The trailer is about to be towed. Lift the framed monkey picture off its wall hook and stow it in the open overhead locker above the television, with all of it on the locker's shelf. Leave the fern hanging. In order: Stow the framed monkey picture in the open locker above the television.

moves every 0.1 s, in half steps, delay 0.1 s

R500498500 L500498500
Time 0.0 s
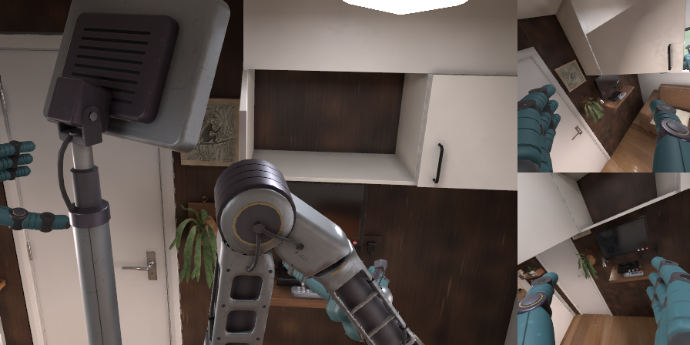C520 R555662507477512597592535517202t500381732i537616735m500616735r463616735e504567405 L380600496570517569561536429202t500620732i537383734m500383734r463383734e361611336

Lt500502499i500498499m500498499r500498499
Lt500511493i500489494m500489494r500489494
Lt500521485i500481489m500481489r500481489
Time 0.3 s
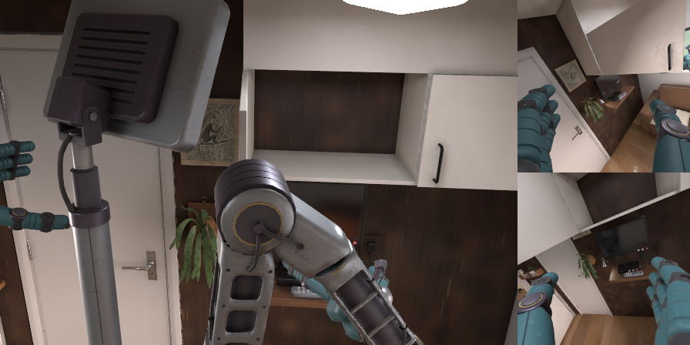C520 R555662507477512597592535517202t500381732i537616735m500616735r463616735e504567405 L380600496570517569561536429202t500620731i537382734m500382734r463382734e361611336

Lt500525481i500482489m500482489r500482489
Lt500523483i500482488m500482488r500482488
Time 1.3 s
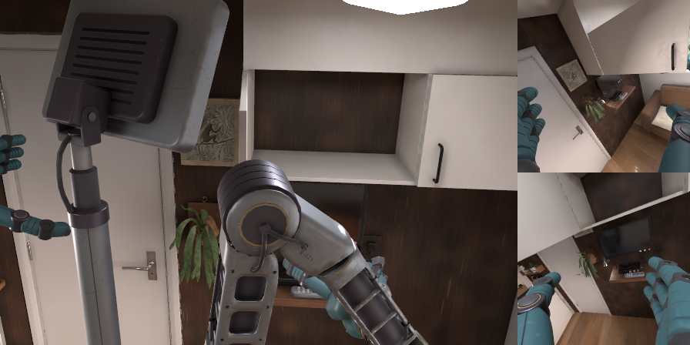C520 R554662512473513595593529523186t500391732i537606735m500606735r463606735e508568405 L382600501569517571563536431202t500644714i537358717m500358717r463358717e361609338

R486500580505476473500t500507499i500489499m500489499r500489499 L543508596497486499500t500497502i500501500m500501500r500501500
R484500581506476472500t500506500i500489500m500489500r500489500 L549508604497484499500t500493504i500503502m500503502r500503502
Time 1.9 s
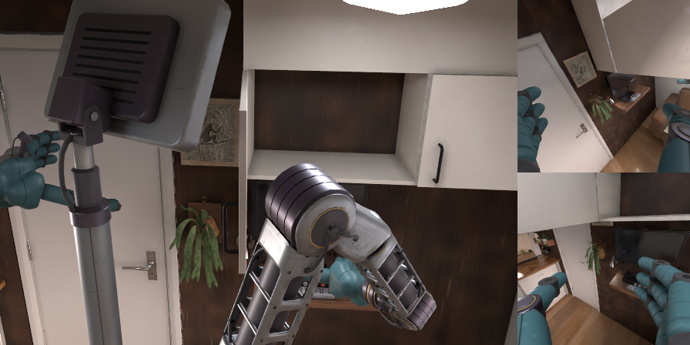C520 R548664537450518585586499551151t500404732i537583734m500583734r463583734e529572412 L397604534556520580574531440202t500641717i537361719m500361719r463361719e361595353

R477502576511478476500t500509499i500487500m500487500r500487500 L547506601495474496500
R476504574513478475500t500510500i500488500m500488500r500488500 L548504600497474495500
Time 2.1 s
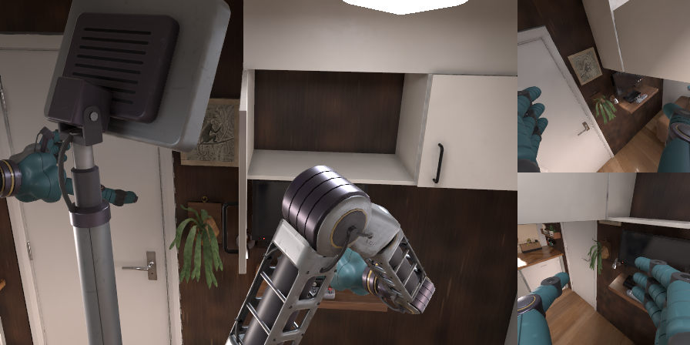C520 R546664543445518581582492557142t500408732i537578734m500578734r463578734e532573414 L400604542551522583578529445202t500641717i537361719m500361719r463361719e363592356

R475504570515478474500t500511500i500488500m500488500r500488500 L547504598497474495500
R475504565517478475500t500512500i500488500m500488500r500488500 L546504596497474495500
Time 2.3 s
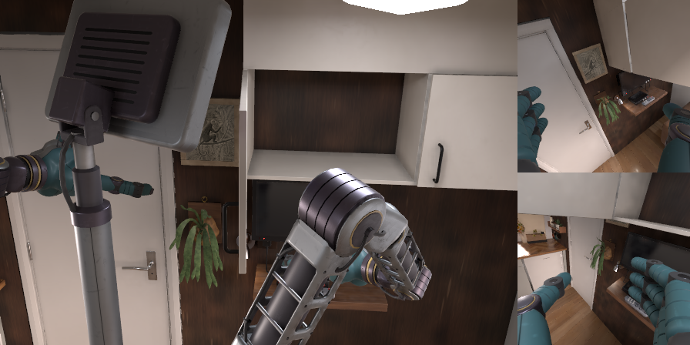C520 R543665551439520577575482564129t500413732i537570734m500570734r463570734e539575418 L406605553543523587583526451202t500641717i537361719m500361719r463361719e365586364

R476506560518480477500t500512500i500488500m500488500r500488500 L547502598499476494500
R476506553521480477500t500512500i500488500m500488500r500488500 L547504598500478493500
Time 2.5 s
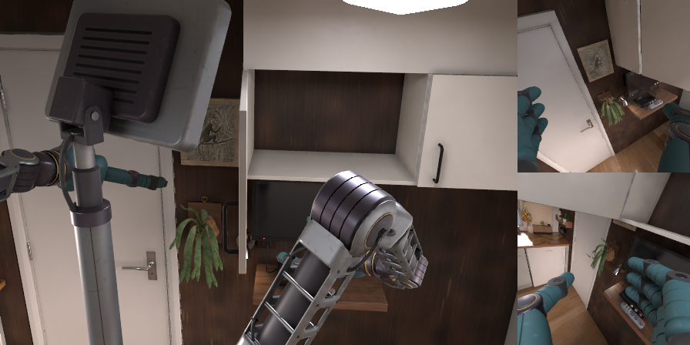C520 R540666560433521571564469570111t500422732i537561734m500561734r463561734e548579425 L412607567534525591589523460202t500641717i537361719m500361719r463361719e370578377

R477506545522482479500t500511500i500488500m500488500r500488500 L546504599501482494500
R477506538524482478500t500512500i500488500m500488500r500488500 L545504597503484493500
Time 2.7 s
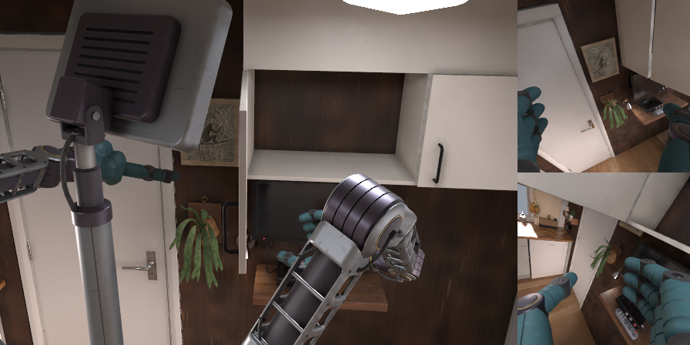C520 R538667565429521567556459572097t500429732i537554734m500554734r463554734e552582430 L417608578528525593592521467202t500641717i537361719m500361719r463361719e374574388

R479506530524482478500t500512500i500495500m500495500r500495500 L545502597506488494500
R482504523525482480500t500512500i500495500m500495500r500495500e536526527 L545504597507490493500
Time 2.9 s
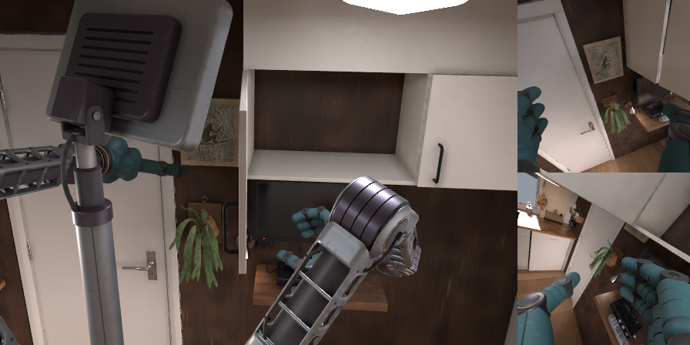C520 R537668568427521565549450572087t500434732i537549735m500549735r463549735e554583432 L421609586524525594593520471202t500641717i537361719m500361719r463361719e375572393

R483504518525482480500t500512500i500497500m500497500r500497500 L543504596510494494500
R488504515524484482500t500512500 L542502594510496494500
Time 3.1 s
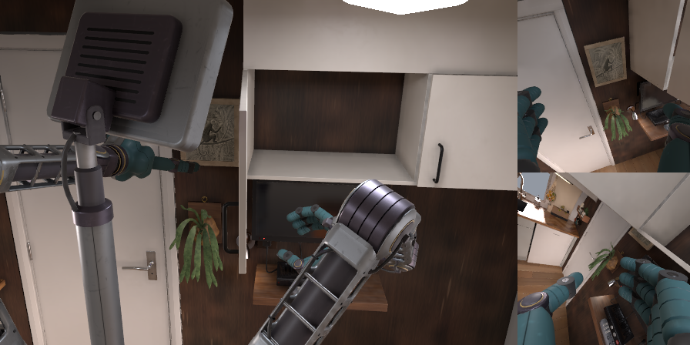C520 R535669571424521561540441570078t500441732i537547735m500547735r463547735e557586435 L425610597521523595595519475202t500641717i537361719m500361719r463361719e371570407

R487502513523484483500t500501500 L544502593511498491500
R490500511523484483500t500506498i500496499m500496499r500496499 L544502593512496490500
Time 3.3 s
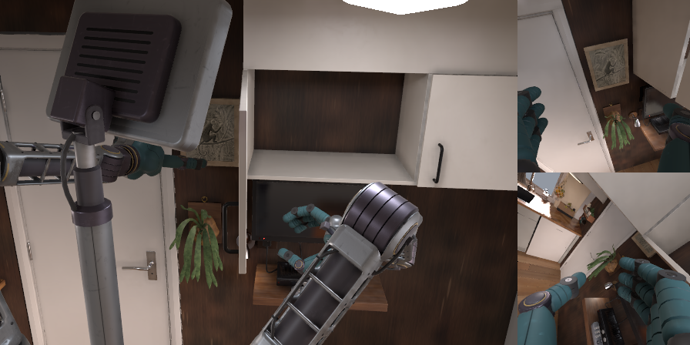C520 R533670573421522557528430566070t500447732i537545734m500545734r463545734e561589438 L430612610519519596596517478202t500641717i537361719m500361719r463361719e361572429

R494500509524482482500t500504500i500499500m500499500r500499500 L544504593515496490500
R493500507524482482500 L544502593514496489500e470544656
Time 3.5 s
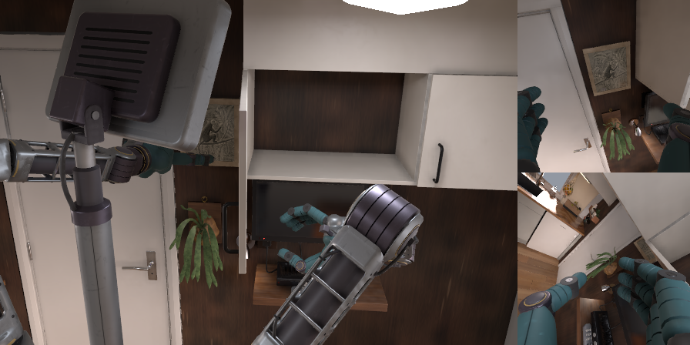C520 R533671574419522554519423561066t500449731i537544734m500544734r463544734e563591441 L435613620517515597597515480202t500641717i537361719m500361719r463361719e358575445

R491500508523482483500t500500501 L540504593513496487500
R490498506523482483500t500505499i500498500m500498500r500498500 L536502595513494487500
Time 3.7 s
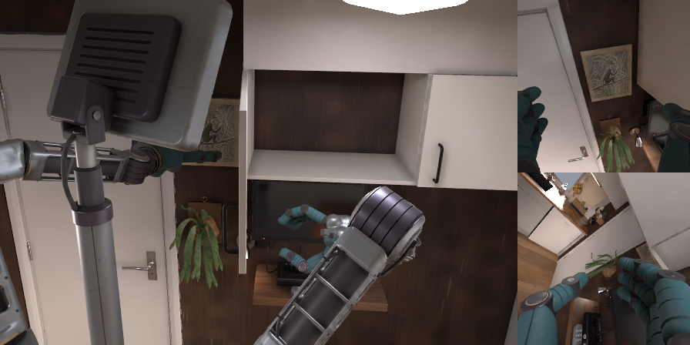C520 R532671575417523550510417555065t500450732i537544734m500544734r463544734e565593443 L440614630516511598598512483202t500641717i537361719m500361719r463361719e356579460

R492500505524482482500t500502500i500501500m500501500r500501500 L539502596515492486500
R493500504526482481500i500501500m500501500r500501500 L539502596514490484500
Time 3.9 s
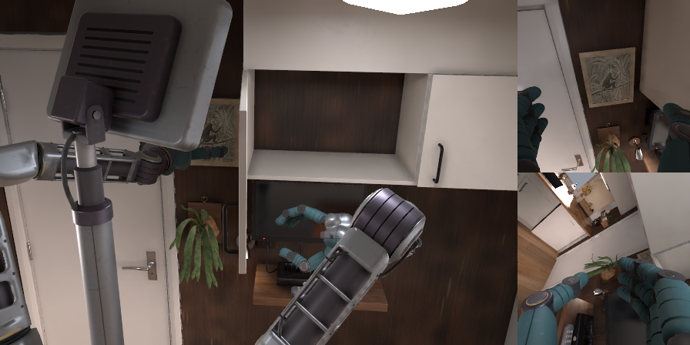C520 R531672576415525546501412548063t500453731i537543734m500543734r463543734e566595445 L444614640513507599599508487202t500641717i537361719m500361719r463361719e357585474

R492500505527480483500 L539502592512490485500
R490500506527480483500 L530502574510492489500
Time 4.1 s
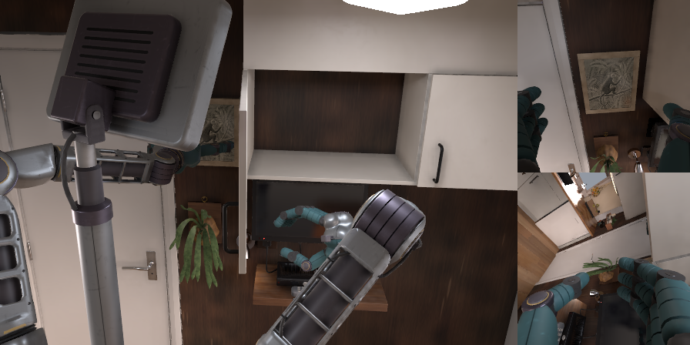C520 R531672576413526543491408538064t500452732i537545734m500545734r463545734e568597447 L448615651509504600600504491202t500641717i537361719m500361719r463361719e360591487

R490500506526480481500 L521500548509494492500
R489498505526482481500 L507496519
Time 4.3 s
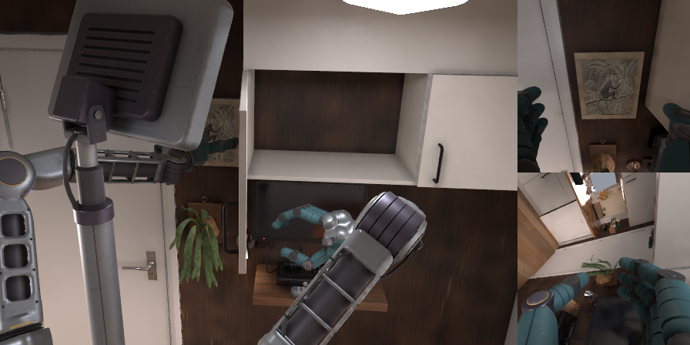C520 R530673577412527540485406531064t500452732i537545734m500545734r463545734e568598448 L450616656507502600600502493202t500641717i537361719m500361719r463361719e362594491

R489498505527482483500 L498492501
R486500504528482485500
